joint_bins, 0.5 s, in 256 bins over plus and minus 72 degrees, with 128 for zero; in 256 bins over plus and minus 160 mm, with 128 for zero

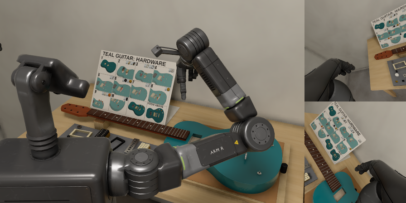R joints 97 69 -39 114 85 -110 38, 399 -351 320, 0 0 -100, 100 0 0, 96, tips 15 -12 123, 23 106 124, 6 106 125, -10 40 71, -21 38 66. L joints 137 51 -67 95 95 -115 46, 389 269 460, 1 -1 -100, -100 0 -1, 96, tips 15 12 123, 21 -106 124, 4 -106 125, -13 -107 122, -28 -104 102. Torso joints 231. Base. Camera -529 -263 817, 86 2 -51, 1 -100 -2

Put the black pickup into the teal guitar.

129 124 120 133 125 132 137 255 128 130 129 129 123 129 128 125 128 128 129 125 128 127 126 128 128 128 128 128 128 128 255 128 128 128 128 128 128 128 128 128 128 128 128 128 128 128 129 128 128 128
